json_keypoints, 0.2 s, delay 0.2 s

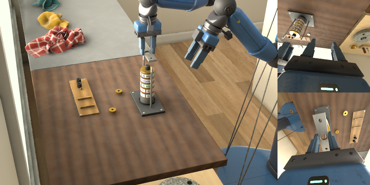R 662 1 251, 0 0 -100, 100 -1 0, 31. L 551 181 284, 46 -3 -89, 6 100 0, 54. Base. Camera 1122 1404 1028, -24 -80 -55, -96 29 0
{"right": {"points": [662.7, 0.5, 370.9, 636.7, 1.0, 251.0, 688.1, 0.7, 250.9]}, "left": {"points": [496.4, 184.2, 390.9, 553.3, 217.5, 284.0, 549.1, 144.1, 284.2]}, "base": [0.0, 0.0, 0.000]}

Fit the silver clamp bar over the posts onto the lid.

{"right": {"points": [658.6, -1.0, 349.4, 648.2, -0.7, 229.4, 668.2, -0.6, 229.3]}, "left": {"points": [494.9, 183.7, 391.7, 551.8, 217.1, 284.9, 547.6, 143.7, 285.1]}, "base": [0.4, 0.1, 0.000]}
